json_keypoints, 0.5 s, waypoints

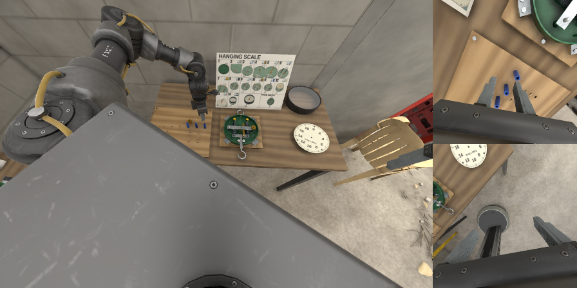R 422 -301 408, 0 0 -100, 0 -100 0, 110. L 474 385 81, 0 0 -100, -65 -76 0, 35. Base. Head 34 63. Camera 102 35 724, 37 26 -89, 56 -83 0
{"right": {"points": [422.2, -300.9, 527.7, 422.2, -235.8, 407.7, 422.1, -365.8, 407.6]}, "left": {"points": [474.0, 384.6, 200.6, 456.1, 363.7, 80.7, 491.6, 405.4, 80.6]}, "base": [0.0, 0.0, 0.000], "head": [0.599, 1.101]}

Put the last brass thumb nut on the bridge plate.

{"right": {"points": [421.8, -300.6, 527.7, 422.0, -235.6, 407.7, 421.9, -365.6, 407.8]}, "left": {"points": [439.5, 460.7, 184.3, 428.1, 435.7, 64.3, 451.2, 485.3, 64.3]}, "base": [-0.1, 0.0, 0.000], "head": [0.598, 1.100]}
